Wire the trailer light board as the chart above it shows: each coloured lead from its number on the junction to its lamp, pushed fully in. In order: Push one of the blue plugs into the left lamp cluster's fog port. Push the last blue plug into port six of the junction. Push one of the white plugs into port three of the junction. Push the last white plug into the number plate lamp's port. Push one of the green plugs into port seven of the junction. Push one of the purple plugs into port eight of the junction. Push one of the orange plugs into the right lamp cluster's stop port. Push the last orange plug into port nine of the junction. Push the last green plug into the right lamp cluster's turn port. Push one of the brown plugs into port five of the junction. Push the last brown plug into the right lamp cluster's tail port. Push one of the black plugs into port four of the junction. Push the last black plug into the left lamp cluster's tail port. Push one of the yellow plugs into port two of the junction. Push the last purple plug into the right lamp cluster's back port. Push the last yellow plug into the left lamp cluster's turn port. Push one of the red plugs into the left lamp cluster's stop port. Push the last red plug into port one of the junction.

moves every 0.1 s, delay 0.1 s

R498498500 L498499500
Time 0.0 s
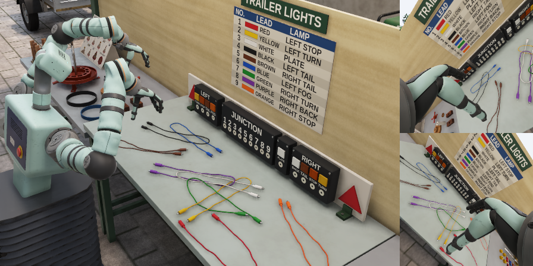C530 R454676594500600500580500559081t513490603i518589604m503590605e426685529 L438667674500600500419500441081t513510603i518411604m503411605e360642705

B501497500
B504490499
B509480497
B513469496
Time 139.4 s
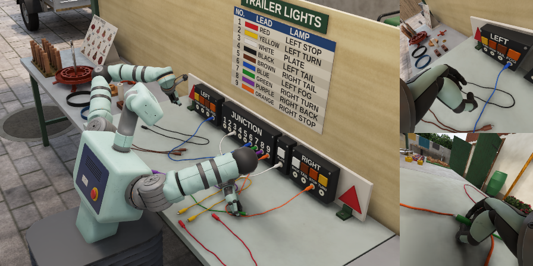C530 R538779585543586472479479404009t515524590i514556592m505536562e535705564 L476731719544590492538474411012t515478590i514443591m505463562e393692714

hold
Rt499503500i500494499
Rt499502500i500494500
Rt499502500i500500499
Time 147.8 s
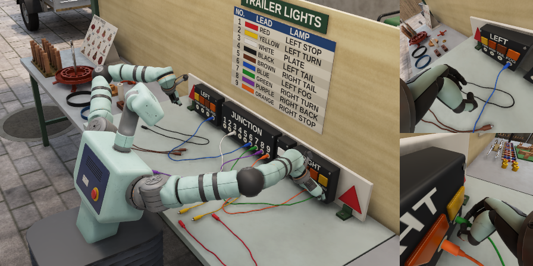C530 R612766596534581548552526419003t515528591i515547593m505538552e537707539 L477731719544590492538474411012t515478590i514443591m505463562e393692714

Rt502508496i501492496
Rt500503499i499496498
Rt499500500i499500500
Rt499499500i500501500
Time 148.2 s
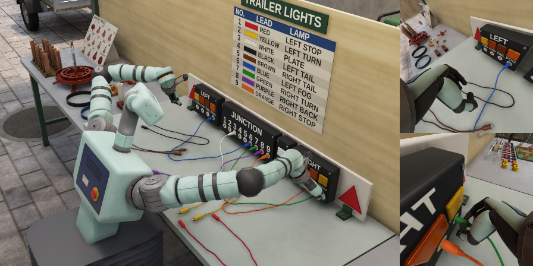C530 R612765596534581548552526419003t516527591i515548593m505538552e537707539 L476731719544590492538474411012t515478590i514443591m505463562e393692714

Rt499498500i499502500
R499499499t500497499i500502499
R499499499t499494500i499507499m500499502
Rt499494501i499507499m500499505
Rt499497500m500498506
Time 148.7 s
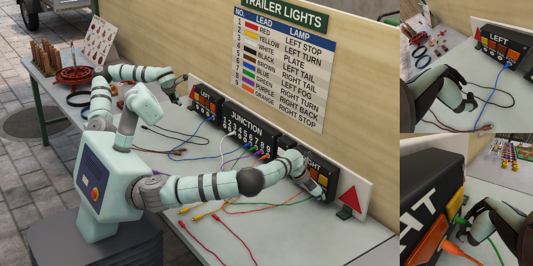C530 R612765596534581548552526419008t515524591i515551593m505538552e537707539 L476731719544590492538474411012t515478590i514443591m505463562e393692714

Rt500501499i500502499m500499506
Rm500500505
R499496499i500499500m500500504
R499492499t500501500
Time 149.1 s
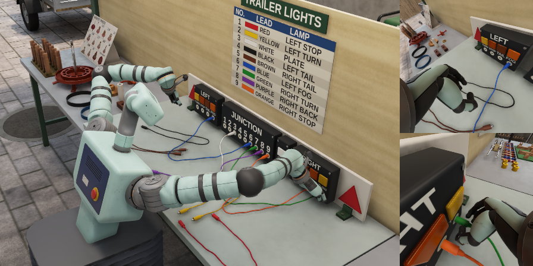C530 R612765596534581548552526419012t514522591i514556592m505536559e537707539 L476731719544590492538474411012t515478590i514443591m505463562e393692714

R497485497
R494478494
R485472485
R476470476
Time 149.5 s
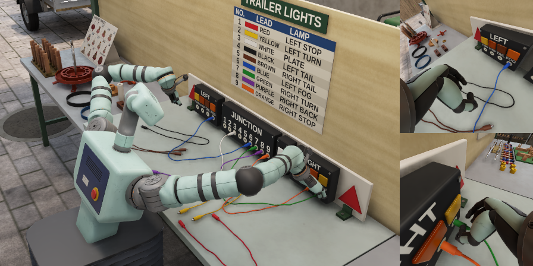C530 R611760595534581548552526419011t514523591i514556592m505536562e536705536 L477731719544590492538474411012t515478590i514443591m505463562e393692714

R473475475
R474483480
R481489487
R488493492
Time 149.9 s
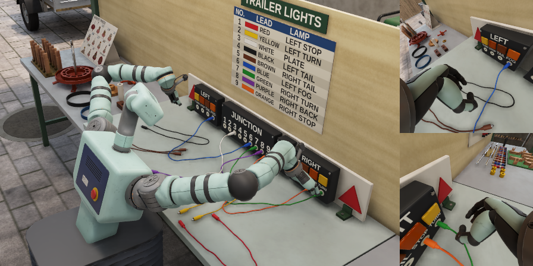C530 R600750585535581548553526419011t514523591i514556592m505536562e530699523 L476731719544590492538474411012t515478590i514443591m505463562e393692714

hold
hold
hold
B500503500
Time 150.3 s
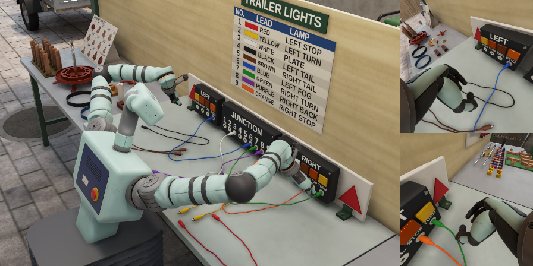C530 R597748584534581548552526419011t514523591i514556592m505536562e528699520 L477731719543590492538474411012t515478590i514443591m505463562e393692714

B500512500
B499524500
B499535500
R495495504 B499545500
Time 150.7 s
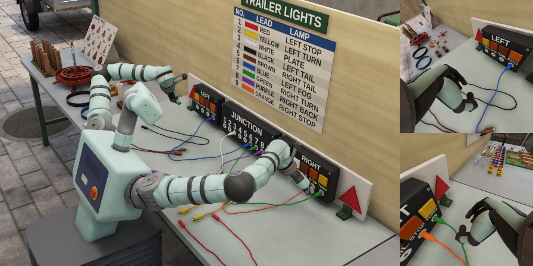C530 R596749585534581548552527419011t514523591i514556592m505536562e525699524 L475731720543590493538475411012t515478590i514443591m505463562e390692718

B498554500
B498560500
B498562500
B498562500
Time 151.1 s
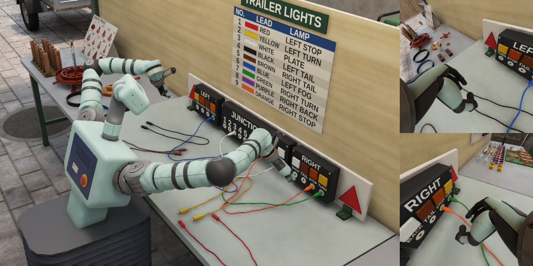C530 R581748607534581548552526419011t514523591i514556592m505536562e512699543 L460731742544590492538474411012t515478590i514443591m505463562e377692737

B498560500
B498555501
B499548501
B499538500
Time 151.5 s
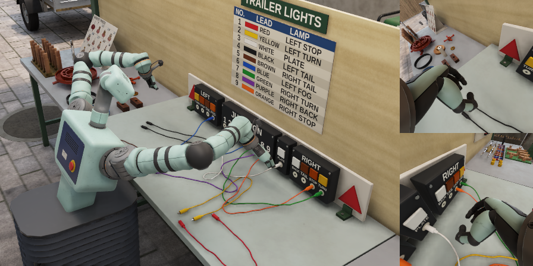C530 R567748627534581548552526419011t514523591i514556592m505536562e497699565 L447731762544590492538474411012t515478590i514443591m505463562e362692759

B499527500
B499515500
hold
hold
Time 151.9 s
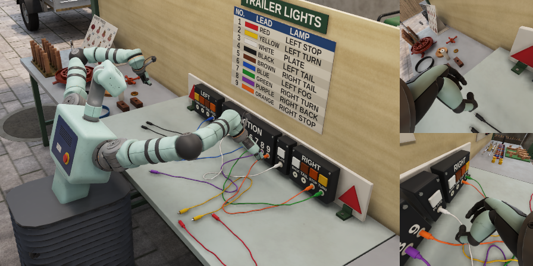C530 R558748640534581548553526419011t514523591i514556592m505536562e490699576 L438732775544590492538474411012t515478590i514443591m505463562e355692770

hold
hold
hold
hold
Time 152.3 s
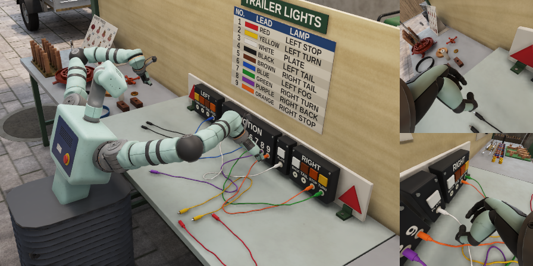C530 R559748639534581548552526419011t514523591i514556592m505536562e490699576 L438731774543590493538474411012t515478590i514443591m505463562e355692770

hold
hold
hold
hold
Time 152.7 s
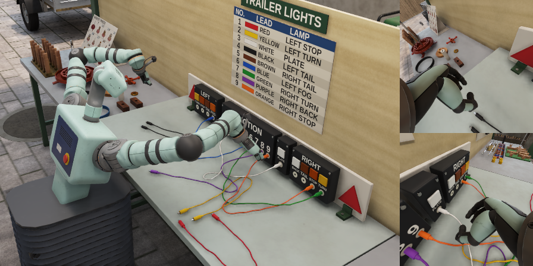C530 R559748639534581548552526419011t514523591i514556592m505536562e490699576 L438731775544590492538474411012t515478590i514443591m505463562e355692770

R494498502i500501500
R488499506499501500500
R480500512498502499500
R472501517498503499500
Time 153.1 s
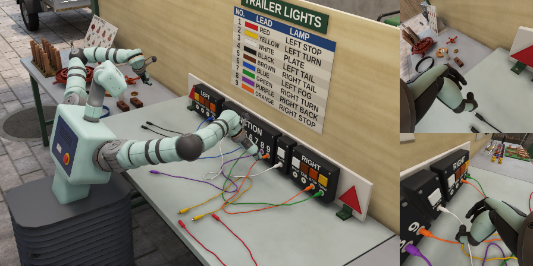C530 R557748641534581547552526418011t514523591i514556592m505536562e490699576 L438731775544590492538474411012t515478590i514443591m505463562e355692770

R462502523497503499500
R456502526497504499500
R454502528497504500500
R453503528496504500500
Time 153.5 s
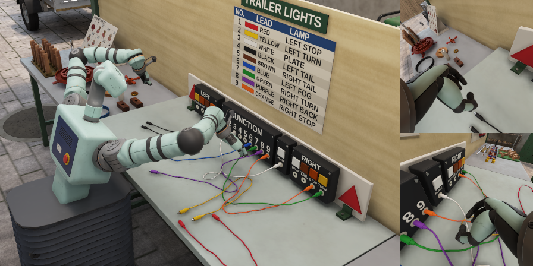C530 R541750650538582542548521415011t514523591i514557592m505536562e491695583 L438731775544590493538474411012t515478590i514443591m505463562e355692770

R452503529496504500500
R452502529496505500500
R453502528496505500500
R453501528497504500500
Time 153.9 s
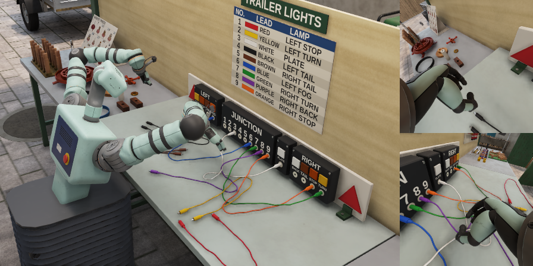C530 R521752663542584534542515411011t514523591i514557592m505536562e492691599 L438731775544590493538474411012t515478590i514443591m505463562e355692770

R453500529497504500500
R453500529496504500500
R453501528496504500500
R453503528496504501500
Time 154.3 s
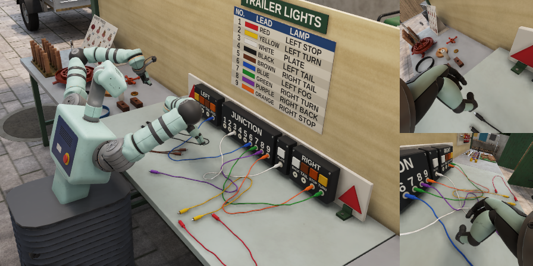C530 R501753676545585527537510407011t514523591i514557592m505536562e489687621 L438731775544590492538474411012t515478590i514443591m505463562e355692770

R454505528497504501500
R455507527497505500500
R462512525497505500500
R472516522497504501500
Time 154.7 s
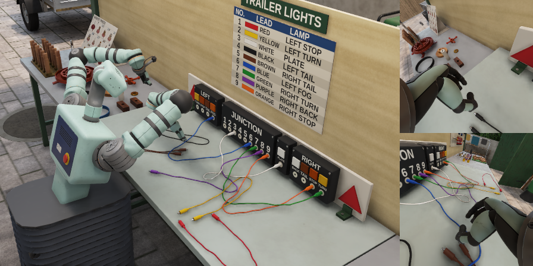C530 R481755688547586518530504405011t514523591i514557592m505536562e480688643 L438731775544590492538474411012t515478590i514443591m505463562e355692770

R487518514497503501500
R500517506
R504512502500501500500
R504506500
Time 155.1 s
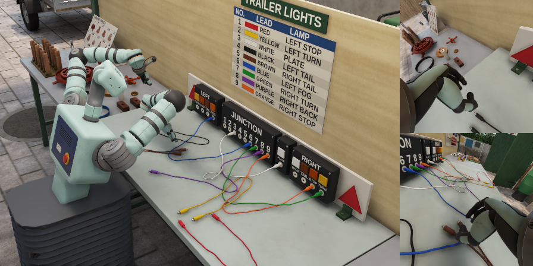C530 R474763695547587512525500403011t514523591i514557592m505536562e474695655 L438731775544590492538474411012t515478590i514443591m505463562e355692770

hold
R500499499
hold
hold
hold
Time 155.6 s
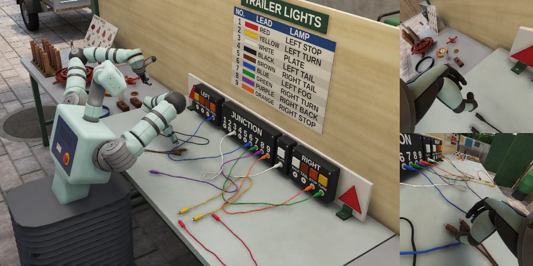C530 R475765696547587512524500403011t514523591i514557592m505536562e475696655 L438731775544590492538474411012t515478590i514443591m505463562e355692770

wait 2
R500499498
hold
R500498498
R500498498
hold
R500499499i500499500
R502501499500501500500
R504505500500502500500
